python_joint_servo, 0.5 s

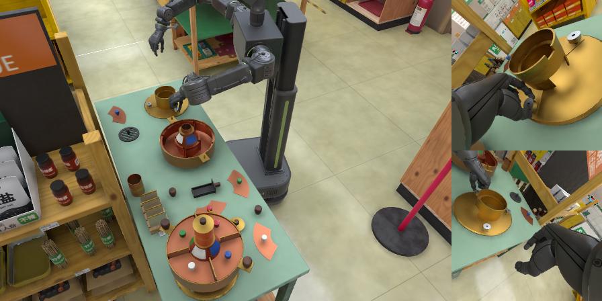R joints 106 72 -111 107 103 -46 -17, 504 -281 173, 0 0 -100, 69 72 0, 17, tips 13 19 104, 13 60 106, 6 36 62, -8 33 56, -18 33 50. L joints 89 25 -121 119 31 -69 105, 449 29 31, 3 2 -100, -98 18 -2, 5, tips 2 -26 105, 23 -50 105, 6 -37 60, -8 -33 55, -18 -32 49. Torso joints 665. Base. Camera 453 1388 1170, -13 -66 -74, -98 18 1
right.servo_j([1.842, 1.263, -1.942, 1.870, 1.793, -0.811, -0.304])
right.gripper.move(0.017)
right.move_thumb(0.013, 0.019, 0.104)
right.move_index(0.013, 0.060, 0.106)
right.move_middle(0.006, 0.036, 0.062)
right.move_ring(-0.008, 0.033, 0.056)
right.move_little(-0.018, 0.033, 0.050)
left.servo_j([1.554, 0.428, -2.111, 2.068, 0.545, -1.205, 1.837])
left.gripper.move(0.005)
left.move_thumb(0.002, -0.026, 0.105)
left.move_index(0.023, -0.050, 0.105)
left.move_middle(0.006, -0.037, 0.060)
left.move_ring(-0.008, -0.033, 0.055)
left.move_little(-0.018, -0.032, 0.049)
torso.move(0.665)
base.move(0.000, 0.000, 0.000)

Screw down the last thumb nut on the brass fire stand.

right.servo_j([1.842, 1.263, -1.942, 1.869, 1.794, -0.812, -0.305])
right.move_index(0.013, 0.059, 0.106)
left.servo_j([1.554, 0.429, -2.111, 2.067, 0.545, -1.205, 1.836])
left.gripper.move(0.010)
left.move_thumb(0.002, -0.023, 0.104)
left.move_index(0.023, -0.057, 0.105)
left.move_middle(0.005, -0.037, 0.060)
left.move_little(-0.017, -0.032, 0.048)
